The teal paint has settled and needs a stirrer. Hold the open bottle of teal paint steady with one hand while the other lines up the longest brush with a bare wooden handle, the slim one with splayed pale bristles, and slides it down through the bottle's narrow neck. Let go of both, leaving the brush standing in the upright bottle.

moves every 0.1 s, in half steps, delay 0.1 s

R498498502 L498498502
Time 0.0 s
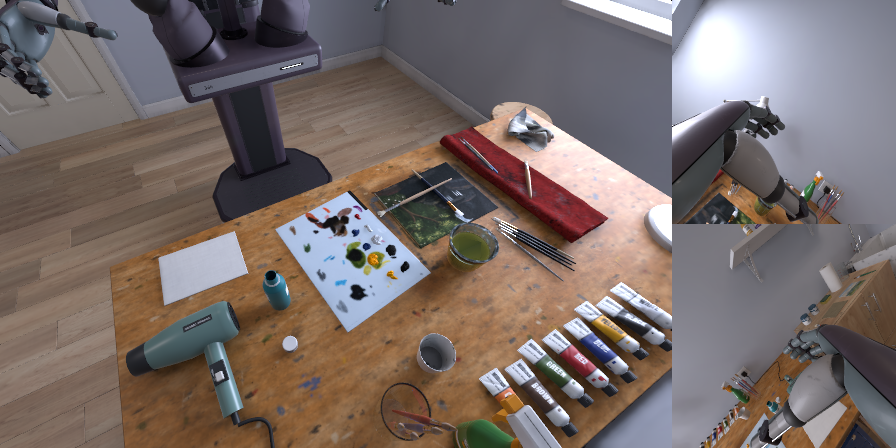C553 R399551375588525459457503410114t515476637i521609641m504609641r487610636l472611618e364474482 L537549426481517403409534524114t515524637i521391641m504391641r487390636l472389618e506480536

Lm500502500
Li498500500m500520499r500512501l500503502
Li496500500m500552482r501549491l498528508
R500500500 Li495500500m502564459r502570464l501567494
Li496500500m503546445r503556438l505573459
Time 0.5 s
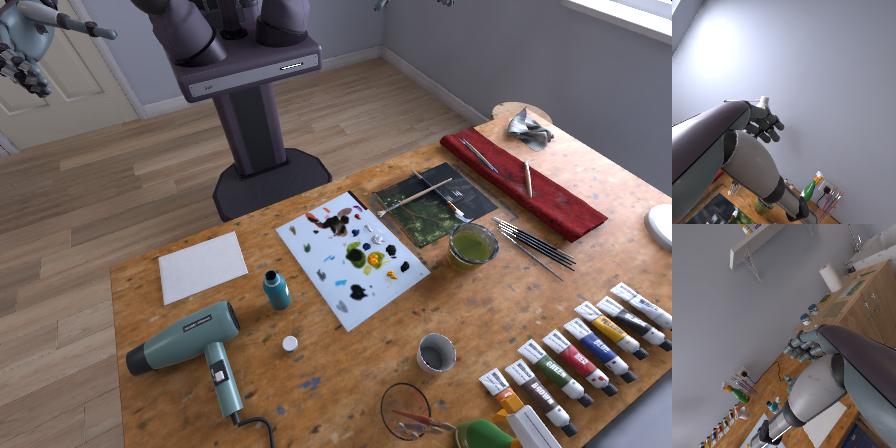C553 R398551375588525459457503410114t515476637i521609641m504609641r487610636l472611618e364474482 L537549426481517403409534524104t515524637i519391641m504419636r488413636l471399623e506480536

Lm502519462r502525454l506540441
Lr502504476l504509459
Lm500500496r501500491l502498483
Rt500501500i500499500m500499500r500499500l500499500 L500500500t500499500i500501500l501499494
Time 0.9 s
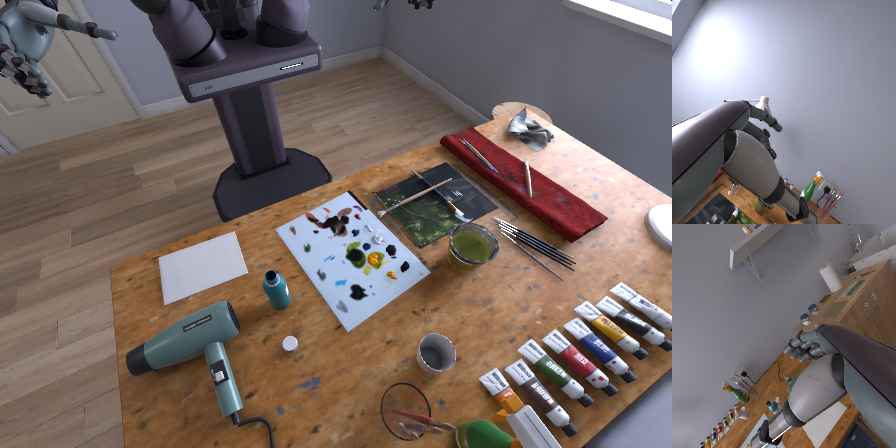C553 R399552375588525459457503410114t515476637i521609641m504609641r487610636l472611618e364474482 L537549426481517403409534524082t515525637i515391641m506465582r491469575l477469569e506480536

R503502495t500511502i500488500m500488500r500488500l501490503 L502506498t500489502i500512500
R512508486500496502500t500513502l501488502 L506514491504502499500t500486502i500512500
R526520463499492504500i500489500m500488500r500488500l500490501 L514534479508506499500t500485502i500512500
R543534435499488506500t500506500m500495500r500495500 L522558465514512497500i500512500
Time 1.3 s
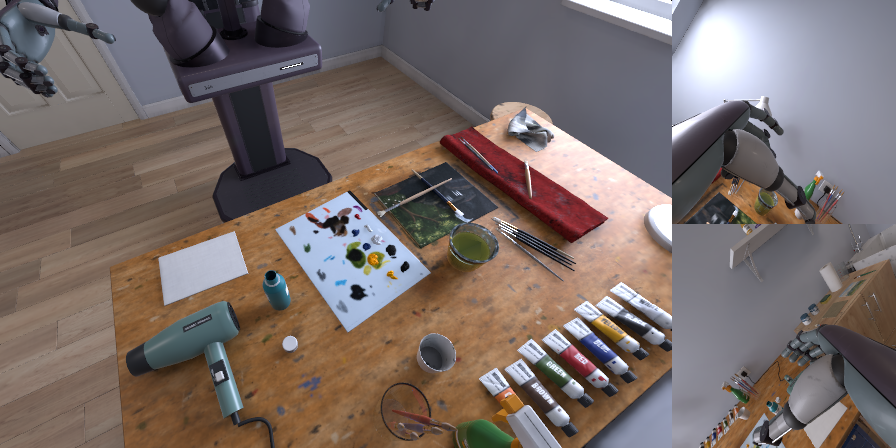C553 R399552374588526460457503410098t515486639i521599641m504599641r487600636l473601621e363474481 L538550426481517403409534524068t515516639i515401641m506465580r491468570l478468563e507480535

R557548416500484508500t500504500i500495500m500495500r500495500l500497500 L528576454517516495500i500512500
R564554405500482508500t500506501m500499500 L531586447519516494500t500500497i500512500
R567556404500482508500t500516502i500492500m500495500 L533588447519516494500t500496498i500512500
R566556406500482510500t500499500i500499500m500499500 L533588449521518494500t500490499i500512500
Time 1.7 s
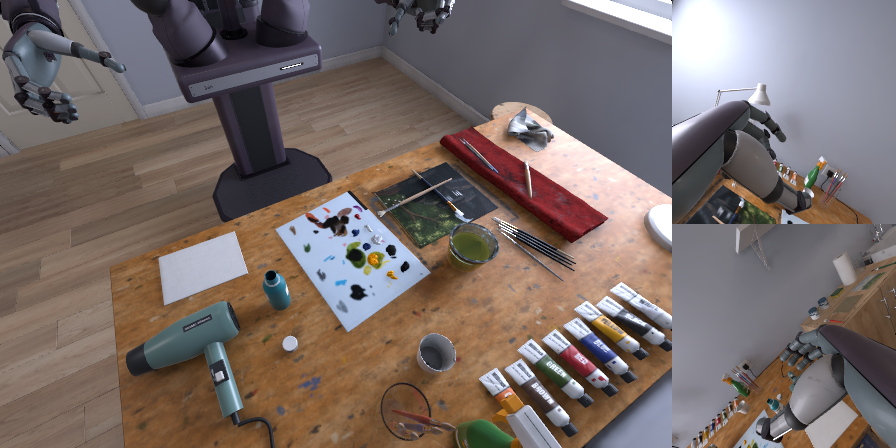C553 R407559362590529467465502406085t515493640i521592641m504593641r488593636l473595621e356479464 L541561419474526407412533534051t515506640i515416641m506465580r491468570l478468563e515484525

R566556408498482511500t500495499 L534588451521518494500t500489500i500512500
R566558408498480511500m500501500 L532588451523518494500t500489500i500512500
R567560410498480511500 L530588452523518494500t500491500i500511500
R567560410498478513500 L529588450525520493500t500493500i500506500
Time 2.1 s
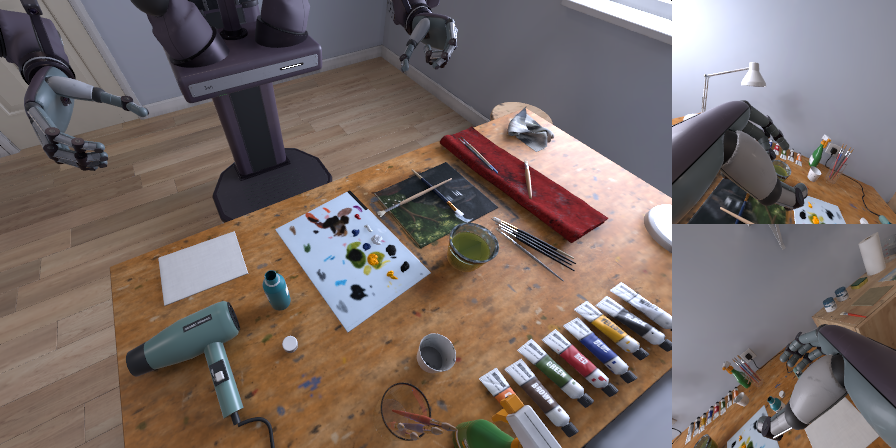C553 R419569347591534477476499403083t515493640i521591641m504592641r488592636l473595621e351489443 L547577411465538414417531547031t515494640i515432641m506465580r491468570l478468563e523492513

R567562412498478513500 L530590452525520493500t500493500i500503500
R567564412499476514500 L530590452525520493500t500492500
R569566414499476514500 L528590454527522493500t500491500
R570568416499474514500 L528590454527522493500t500497499i500506498m500500499l500500499
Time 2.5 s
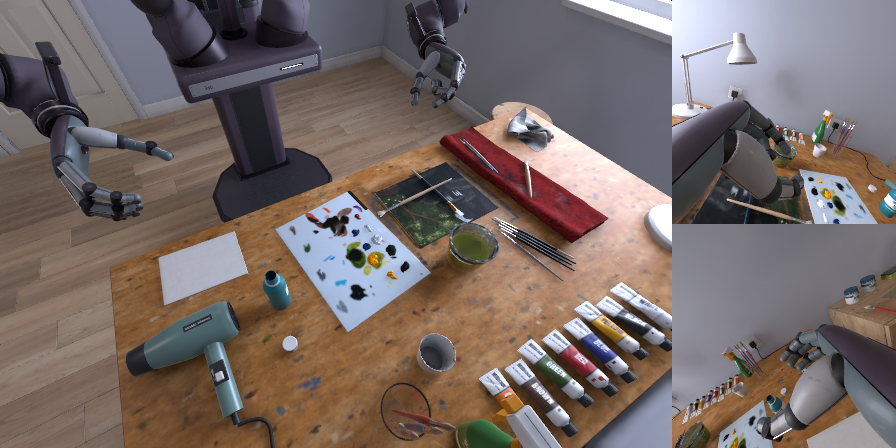C553 R430580333591540490490498401083t515493640i521591641m504592641r488592636l473595621e353502425 L551593403457551425425526560017t515484640i515438641m506465580r491468570l478468563e529500502

R568572420499474514500 L526590454529522493500t501488497i502516494m500500496r500499497l500500497
R569574424499472516500 L524588457529522493500t500496500i500504499m500500499r500499500l500500499
R570578428499470518500 L523586461529524493500t501488498i501507497m500500498r500499498l500500498
R571582432497466519500 L520582464529524493500t499504501i499490503m500500502r500500502l500500502
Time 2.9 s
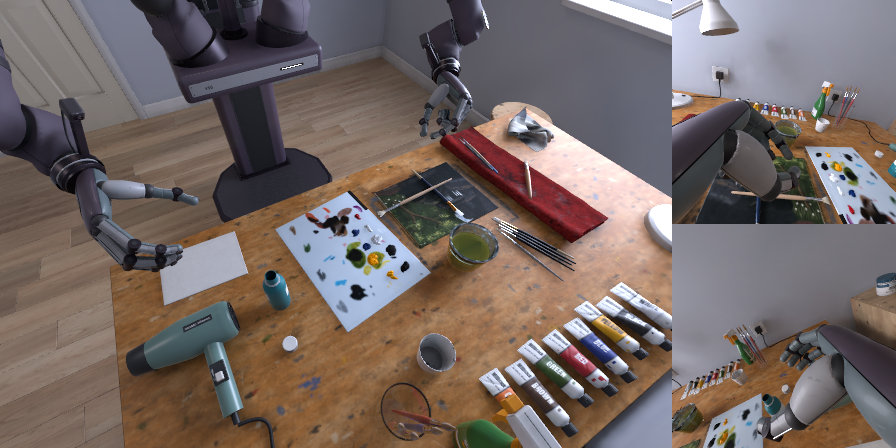C553 R442593319588547504506497400083t515493640i521591641m504592641r488592636l473595621e365516410 L555609395450563440434518573001t516473638i516449637m507465578r491467568l478468561e531510490

R569584442498464521500 L518580466529524493500t499505501i499491503m500500502
R565586453498462521500 L514576469529524491500
R555578469497466519500 L512568475527520491500
R543566482497472515500 L508556480521516492500
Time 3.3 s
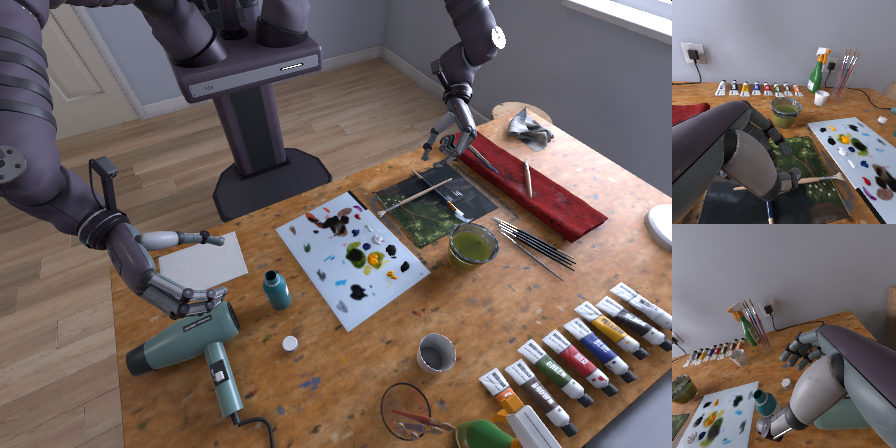C553 R453607310579557522527499404083t515493640i521591641m504592641r488592636l473595621e383535399 L558623390446573459446507584009t515476639i515440641m507465580r491467570l478468563e530522478

R529550494498482511500 L506544489515510495500
R518536501 L503532493
R509522504 L502520498
hold
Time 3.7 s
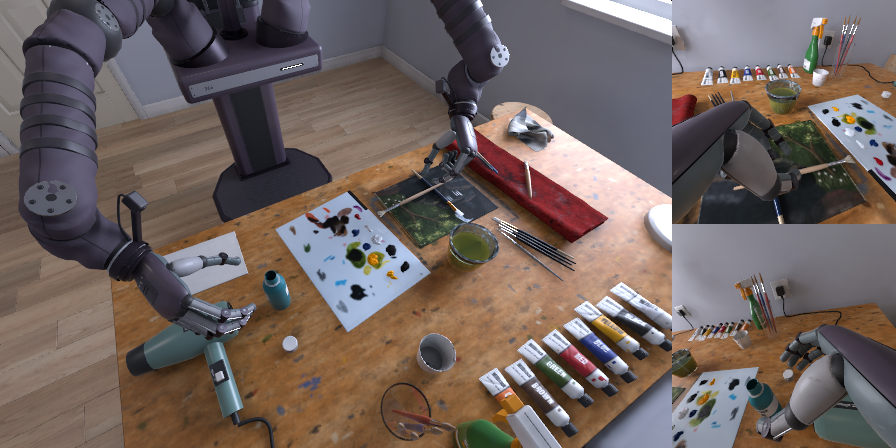C553 R458618308571563532540500408083t515493640i521591641m504592641r488592636l473595621e393552397 L560632388445579471453500588010t515477639i515439641m507465580r491467570l478468563e529530471

L500502500
hold
R500498502
hold
hold
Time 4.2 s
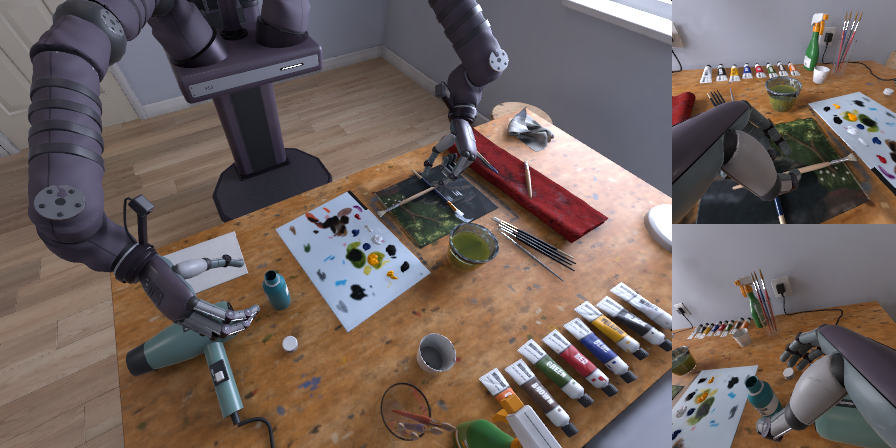C553 R459619308571563531540500408083t515493640i521591641m504592641r488592636l473595621e394553397 L560634388446579471453500588010t515477639i515439641m507465580r491467570l478468563e529531470

hold
hold
R499496504 L499496504
R497496507
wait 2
